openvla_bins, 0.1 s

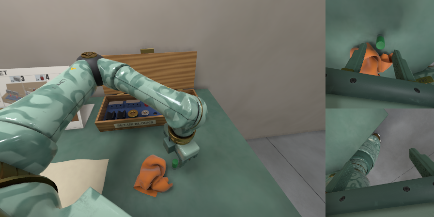R 352 181 155, 0 73 68, 90 30 -32, 110. L 47 159 401, -1 73 68, 45 61 -65, 51. Base. Head 26 43. Camera 1346, 0 -73 -68

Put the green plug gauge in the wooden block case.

128 128 128 128 128 128 255 128 130 130 129 128 128 119 128 128 128 128 128
